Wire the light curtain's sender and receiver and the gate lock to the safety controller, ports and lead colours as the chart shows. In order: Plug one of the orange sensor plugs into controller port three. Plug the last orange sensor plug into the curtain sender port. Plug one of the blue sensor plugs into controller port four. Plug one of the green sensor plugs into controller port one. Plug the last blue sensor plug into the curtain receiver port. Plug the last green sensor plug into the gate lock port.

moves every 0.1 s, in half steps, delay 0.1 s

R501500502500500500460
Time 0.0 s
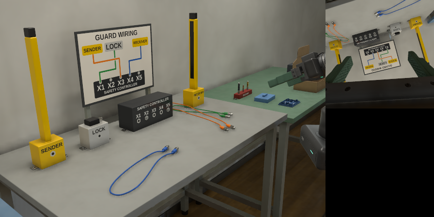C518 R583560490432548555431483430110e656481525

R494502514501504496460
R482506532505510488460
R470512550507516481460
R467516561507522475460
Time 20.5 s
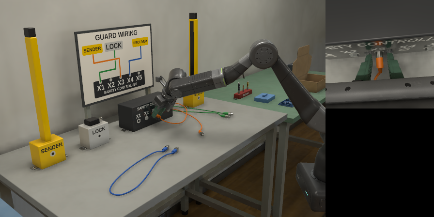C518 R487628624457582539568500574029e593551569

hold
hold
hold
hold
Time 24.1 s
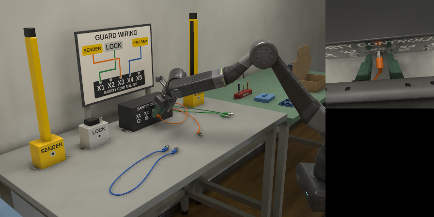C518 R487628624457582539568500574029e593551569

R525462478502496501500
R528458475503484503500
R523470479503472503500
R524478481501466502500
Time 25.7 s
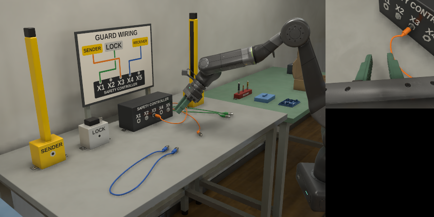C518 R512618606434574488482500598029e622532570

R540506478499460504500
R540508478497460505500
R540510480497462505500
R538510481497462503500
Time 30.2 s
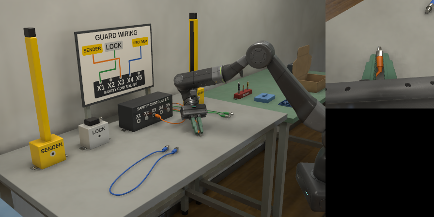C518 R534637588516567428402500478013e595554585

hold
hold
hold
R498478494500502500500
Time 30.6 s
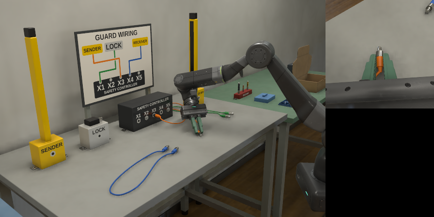C518 R534637588516567428402500478013e595554585

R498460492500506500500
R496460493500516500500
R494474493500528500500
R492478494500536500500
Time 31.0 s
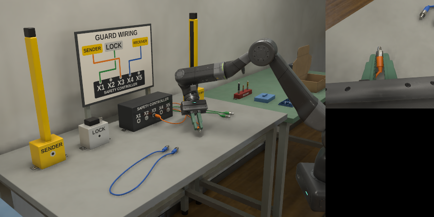C518 R534631587512567427401500484013e598551584

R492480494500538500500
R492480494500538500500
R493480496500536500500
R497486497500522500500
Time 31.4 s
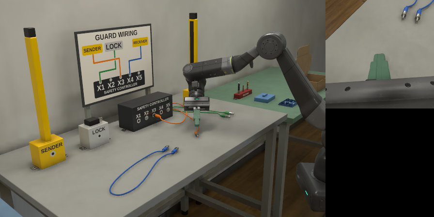C518 R531627585492567426401500511000e606544583

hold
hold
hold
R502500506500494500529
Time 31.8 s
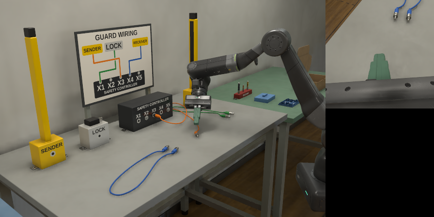C518 R531626585485567427402500521000e609542582

R499502511500488500500
R498506515500484500500
R498510515500482500500
R501516510500480500500
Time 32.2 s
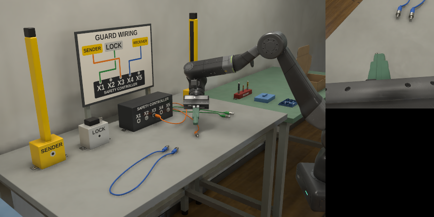C518 R530627588492567426401501512008e606544583

R503520503500478500500
R503520497501478502500
R504520491501480502500
R505522488500486500500
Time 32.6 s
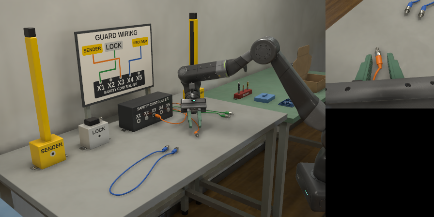C518 R530632588504567426400500494029e599551585

R504526486
R503524489500498500500
R503518489
R502510493
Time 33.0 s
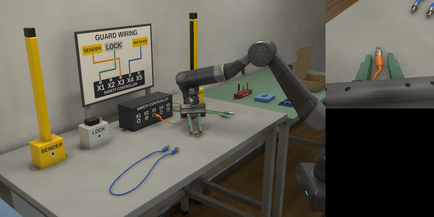C518 R531636587507567426400500491029e597552585

hold
hold
R502498499500500500471
hold
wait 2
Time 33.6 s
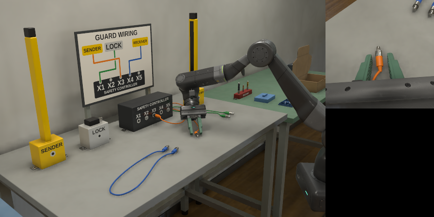C518 R531637586507567426400500491024e596552585

hold
hold
hold
hold
R500478494500502500500
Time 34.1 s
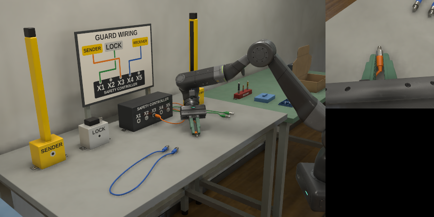C518 R531637586507567426400500491013e596552585

R498460492500506500500
R496460493501518502500
R494472493500530500500
R495478495500536500500
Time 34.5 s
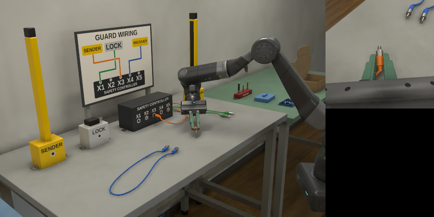C518 R530631585499567426400500501013e600549584

R493478496500538500500
R493478496500538500500
R493478496500538500500
R495478495501538502500
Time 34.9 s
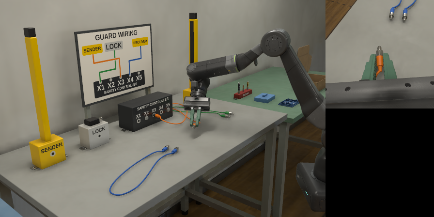C518 R528626584477567429405501532013e610540580

R495478495501538502500
R493478496500538500500
R493478496502538499500
R495478495500538500500
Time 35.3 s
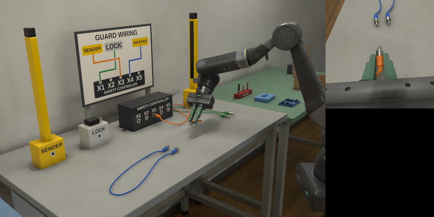C518 R526622583457567439418500557013e619534576

R495476495500538500500
R495478497500538500500
R495478495500538500500
R495478495500538500500
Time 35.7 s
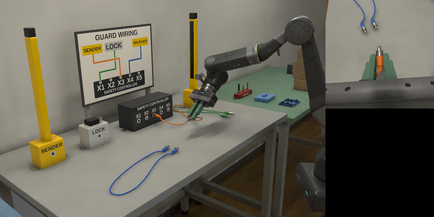C518 R525617583442567453438501578013e628529570

R495480495500538500500
R497480497502538501500
R496480495502538501500
R496480495500538500500
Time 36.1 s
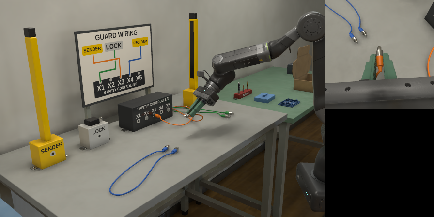C518 R523614582432567469459500591013e634526565

R496482495500538500500
R496484495500538500500
R498484492500536500500
R498486494500530500500
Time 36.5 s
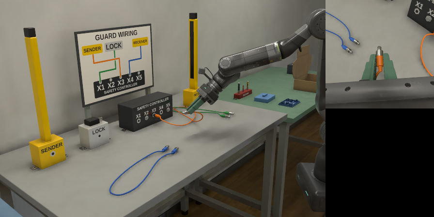C518 R522610581426567491489500599013e642524558

R498488494501522502500
R499492496501514502500
hold
hold
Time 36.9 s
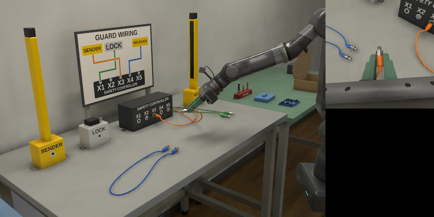C518 R522608580425566500500500600013e643524556

hold
hold
hold
R501500502
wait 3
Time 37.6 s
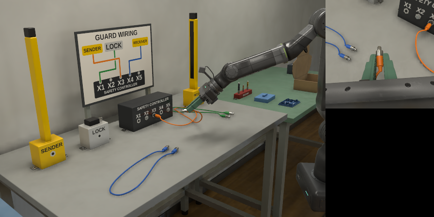C518 R522608581425566500500500600013e643524556

B502502499
B506508494
B513517488
B520526482
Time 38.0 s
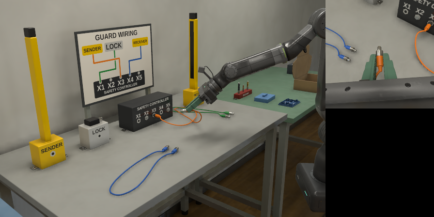C518 R521608581425566501501500600013e642524555

B526534477
R499500498 B532541472
B536546469
B539549466
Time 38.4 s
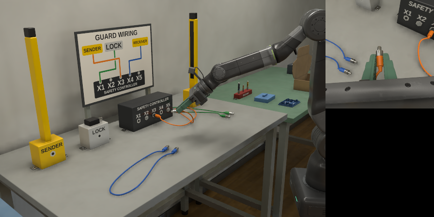C518 R507608578425566507509500600013e625524542

B541551464
B542552463
B541552464
B538549466
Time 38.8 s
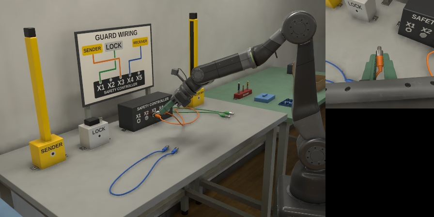C518 R490608577427566515520500598013e604524529

B535545469
B531539473
B525532478
B519524483
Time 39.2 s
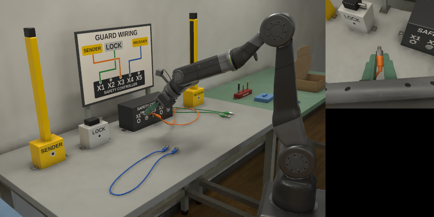C518 R477609577428566521528500596013e586524520

B512516489
B505507495
hold
hold
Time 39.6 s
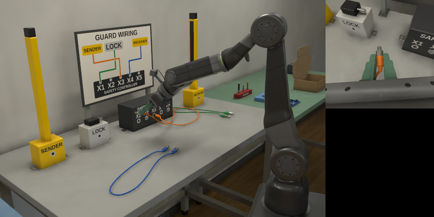C518 R474608578429566523530500595013e582524518

hold
hold
R502498499
hold
R502502499
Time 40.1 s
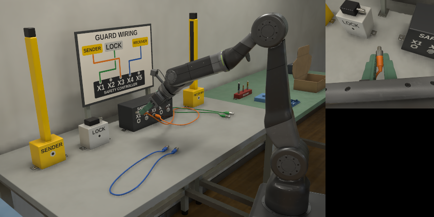C518 R474608578429566523530500595013e582524518

R502516499e500516500
R502532499e500534500
R502544499e500544500
R500544500e498544501
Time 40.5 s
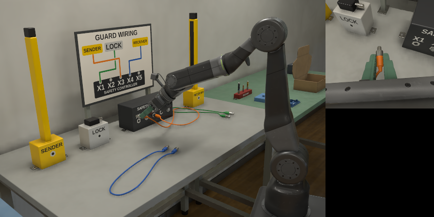C518 R474614578429566523530500595013e582527518

R500540500e500542500
R502526499e503534498
hold
hold
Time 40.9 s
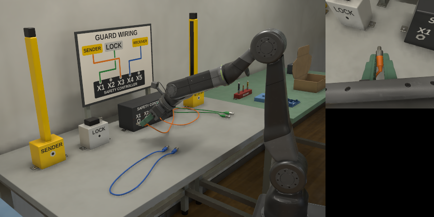C518 R474621578429566523530500595013e583536518

hold
hold
hold
R483500482
R464500464500502500500
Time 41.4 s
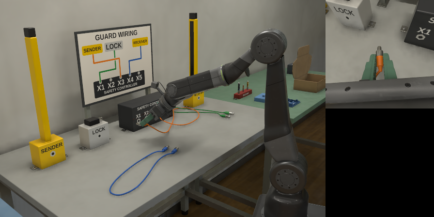C518 R474621578429566523530500595013e582536518

R450502449500506500500
R443502439500510500500
R436502432501512502500
R431502428499514503500
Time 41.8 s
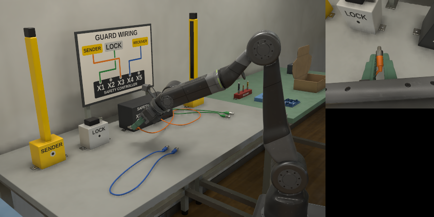C518 R463621566431567527535499594013e575538515

R427500426499514503500
R428500428499514503500
R429502429498514501500
R429500429500514500500
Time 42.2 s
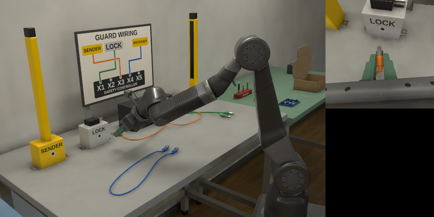C518 R447622551433566534545500589013e563541511

R431500428500514500500
R431502428498514501500
R429502429498514501500
R429502429501514502500
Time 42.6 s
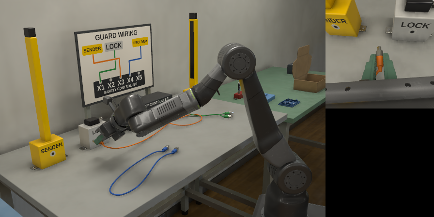C518 R432623535438567540555500584013e549548505

R430502431501512502500
R431506435500512500500
R435512445500512500500
R441518458500510500500
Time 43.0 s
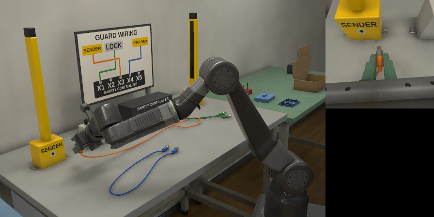C518 R416624521442567547563500578013e535559496

R456522481499508503500
R472524502499506503500
R487516506
R497506502500502500500
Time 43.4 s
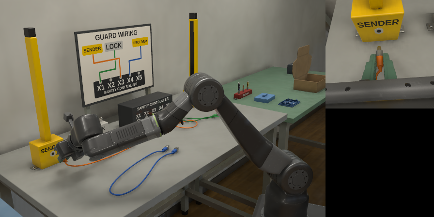C518 R407629517445567550567500574013e527566494

R501496502
hold
hold
R497492509
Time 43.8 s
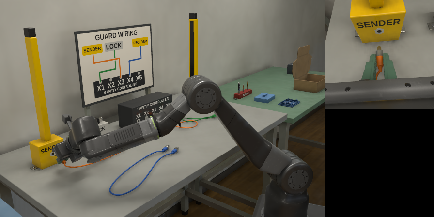C518 R407630517445566550567500574013e527566494

R491488518
R487490523499500498500
R484492523
R483494518
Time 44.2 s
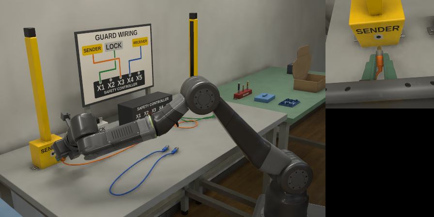C518 R405628520445567550567500574013e526568495

R487496513
R491498511
R492498513
R492498513
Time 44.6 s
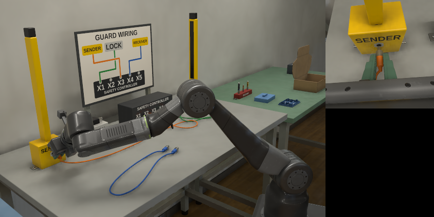C518 R401628524445567550567500574013e522571496

R493498512
R490498514
R488498515501500502500
R488498518502500503500
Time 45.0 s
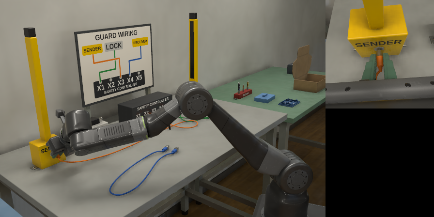C518 R400628525446568550567499574013e521573497

R486500519
R491498515
hold
hold
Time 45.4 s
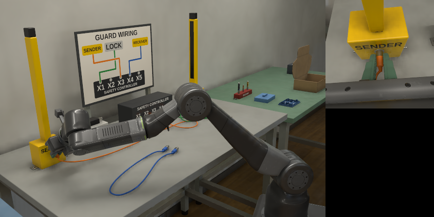C518 R399628526446568550567500574013e520573497

hold
R499498506
R504496499501502502500
R506496498
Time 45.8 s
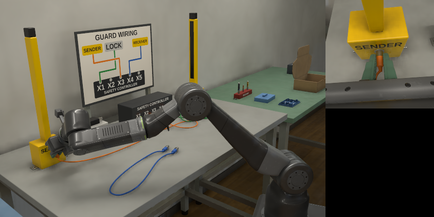C518 R399628526445567550567500574013e521573497

hold
hold
hold
hold
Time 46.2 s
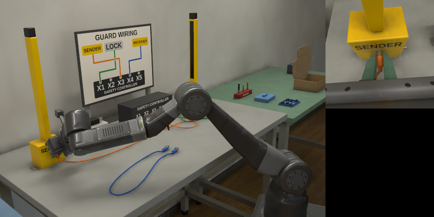C518 R399628526445567550567500574013e521572497

R504496502500500500500
R501496504500500500516
hold
hold
